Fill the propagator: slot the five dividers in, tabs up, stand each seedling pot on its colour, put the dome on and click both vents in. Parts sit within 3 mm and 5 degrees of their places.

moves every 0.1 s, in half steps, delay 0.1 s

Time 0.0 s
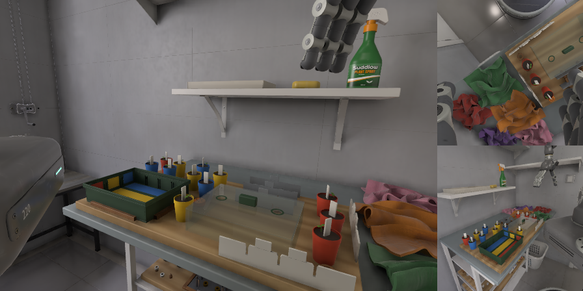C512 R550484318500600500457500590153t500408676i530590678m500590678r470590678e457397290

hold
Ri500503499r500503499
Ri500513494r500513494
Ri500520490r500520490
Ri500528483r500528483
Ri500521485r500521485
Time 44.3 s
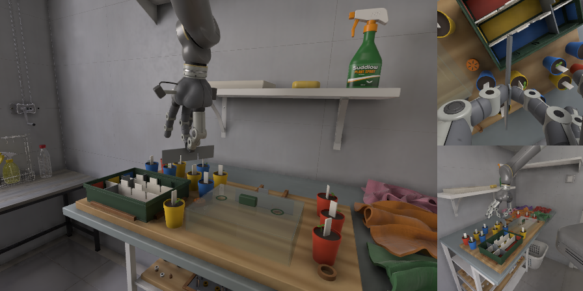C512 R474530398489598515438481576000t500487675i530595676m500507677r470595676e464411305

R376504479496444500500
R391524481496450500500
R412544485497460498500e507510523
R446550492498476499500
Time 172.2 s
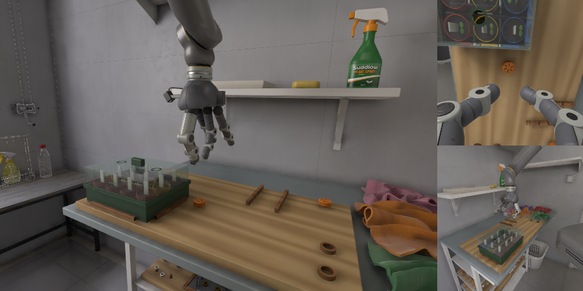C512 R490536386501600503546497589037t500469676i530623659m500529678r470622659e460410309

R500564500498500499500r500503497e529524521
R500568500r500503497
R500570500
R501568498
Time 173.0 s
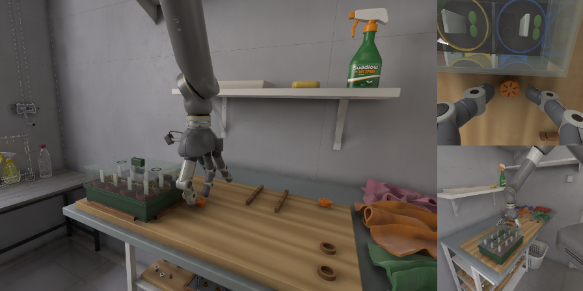C512 R490563386501600502546498589044t500465676i530623659m500532678r470619662e470422320

hold
Rr500503497
Rr500503497
Rr500503497
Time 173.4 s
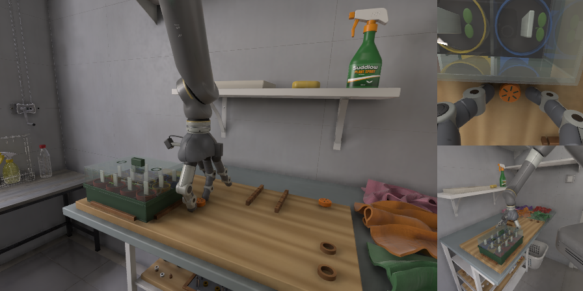C512 R490564386502600502546498589044t500465676i530623659m500532678r470617664e471422320

R500500500t500505500m500494500r500508493
R500502500
Rt500505500m500494500r500508493
Rt500505500m500494500
Rt500505500m500494500
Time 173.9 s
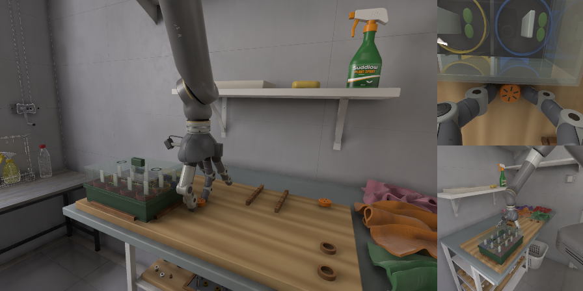C512 R490564386502600502546498589034t500470676i530623659m500526678r470622660e471422320

Rt500505500m500494500
Rt500501500m500498499
Rt500504499i500501499m500494498r500501499
R500500500t500507498i500497503m500489496r500497502
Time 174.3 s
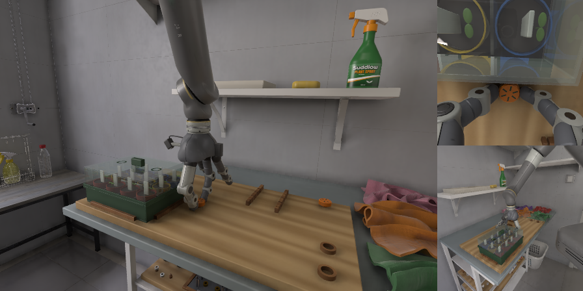C512 R490564386502600502546498589029t500472676i530623659m500524679r470622659e471422320

R500496500t500508497i500493506m500487495r500493506
R500484500i500490507m500488496r500492506
R500464500t500509497i500491507m500488496r500494504
R501444498i500492505r500495503
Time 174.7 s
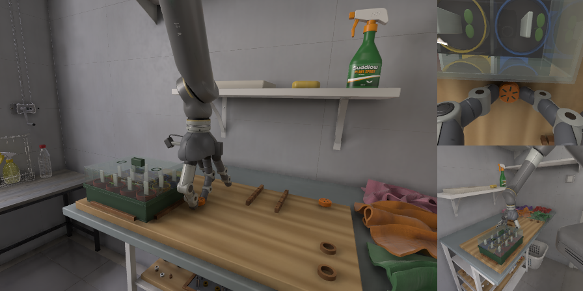C512 R490562386502600502545498589026t500473676i530614666m500522678r470613667e469420318

R500430500i500492505r500493504
R500424500i500494504r500492505
R498422499i500493504r500492505
R496422500r500493504
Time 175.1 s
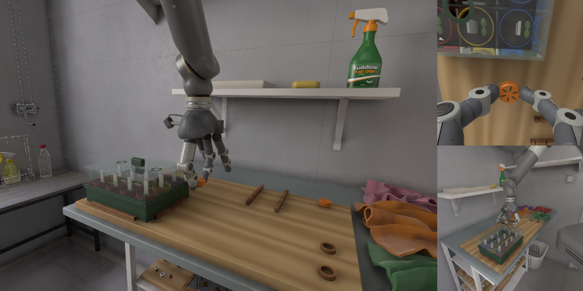C512 R490546386502600502545497589026t500473676i530606671m500522678r470605672e462412312

R490420501
R467432500i500497501r500498501
R428454502i500497501r500498500
R401476504i500496502
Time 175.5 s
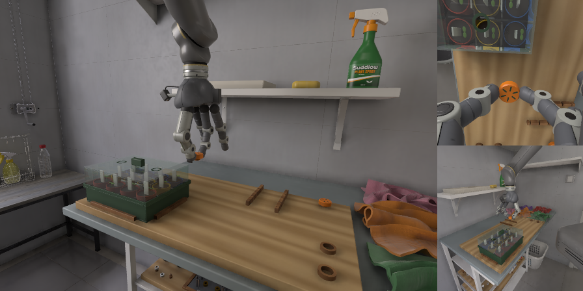C512 R484530386502600502546497589026t500473676i530600674m500522678r470599675e452405307

R394496504i500496502r500498501e459482498
R414514502i500496502r500497501e477492502
R448526503
R476524501
